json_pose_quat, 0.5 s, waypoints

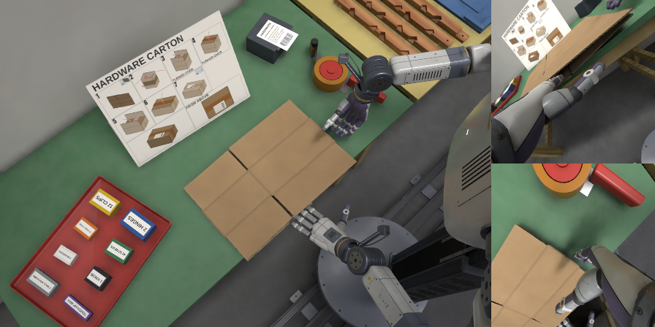R 337 -240 887, 46 69 -56, -30 -47 -83, 96, tips 15 -12 123, 21 104 125, 4 106 125, -12 107 122, -28 104 102. L 290 43 770, 13 -9 -99, -83 54 -16, 77, tips 109 -59 60, 24 -145 96, 2 -157 97, -20 -146 95, -39 -125 84. Base. Camera 419 381 2030, 10 -36 -93, -96 -27 0
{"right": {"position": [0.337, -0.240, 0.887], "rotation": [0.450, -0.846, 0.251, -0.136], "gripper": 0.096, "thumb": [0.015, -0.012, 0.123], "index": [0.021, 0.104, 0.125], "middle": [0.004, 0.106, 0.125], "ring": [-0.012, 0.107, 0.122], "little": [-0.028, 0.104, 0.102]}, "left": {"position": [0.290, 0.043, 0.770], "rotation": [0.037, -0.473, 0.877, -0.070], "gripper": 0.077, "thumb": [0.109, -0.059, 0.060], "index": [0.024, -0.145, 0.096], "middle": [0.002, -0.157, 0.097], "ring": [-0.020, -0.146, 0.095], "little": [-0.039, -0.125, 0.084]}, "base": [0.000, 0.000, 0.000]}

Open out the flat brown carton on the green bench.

{"right": {"position": [0.348, -0.226, 0.866], "rotation": [0.449, -0.846, 0.253, -0.138], "index": [0.021, 0.105, 0.125], "middle": [0.004, 0.106, 0.126], "ring": [-0.013, 0.107, 0.122]}, "left": {"position": [0.288, 0.047, 0.760], "rotation": [0.021, -0.475, 0.879, -0.040], "gripper": 0.061, "thumb": [0.109, -0.059, 0.061], "index": [0.034, -0.145, 0.094], "middle": [0.010, -0.148, 0.108], "ring": [-0.012, -0.138, 0.104], "little": [-0.039, -0.125, 0.083]}}
